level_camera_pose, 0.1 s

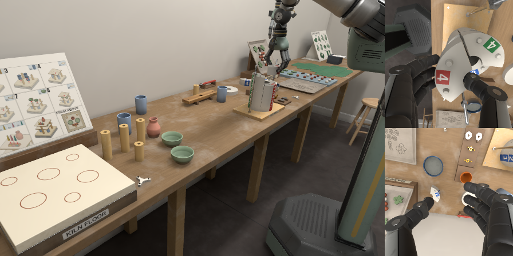R 495 185 1669, 0 100 0, -46 0 -89, 49, tips 0 -35 144, 23 33 146, 0 33 146, -23 33 146. L 419 295 1324, 4 100 -1, -75 4 66, 35, tips 0 26 144, 23 -23 146, 0 -26 147, -23 -23 146. Base. Camera 536, 2 44 90, 100 -5 0
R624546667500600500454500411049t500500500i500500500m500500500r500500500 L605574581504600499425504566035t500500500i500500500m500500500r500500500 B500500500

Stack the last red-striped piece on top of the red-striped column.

R624546667500600500454500411050i500501500m500501500r500501500 L605577582504600499425504566019t500484495i500508498m500513496r500508498
